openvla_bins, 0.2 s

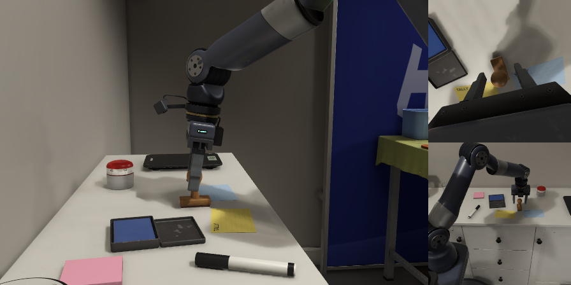R -42 76 839, -14 98 14, -10 -15 98, 62. Camera 261, 0 -99 -16

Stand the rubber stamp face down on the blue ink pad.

127 128 127 128 128 128 50
